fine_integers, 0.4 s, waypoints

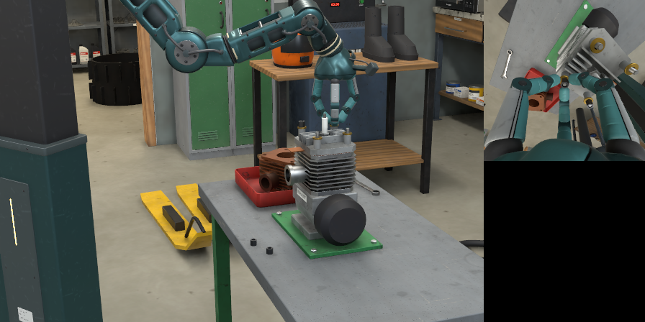R 409 -412 258, 0 0 -100, -85 52 0, 17, tips 0 -17 150, 15 8 152, -14 8 152. Base. Camera -1030 -1164 664, 78 55 -30, 57 -82 -3
40914,-41229,25799,15312,-27416,36,1651,0,-1667,15018,1471,849,15151,-1386,800,15189,0,0,0

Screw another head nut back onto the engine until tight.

40774,-41143,25756,15798,-27143,14,2442,0,-1955,15217,1805,1069,15255,-1787,1001,15172,-2,0,2
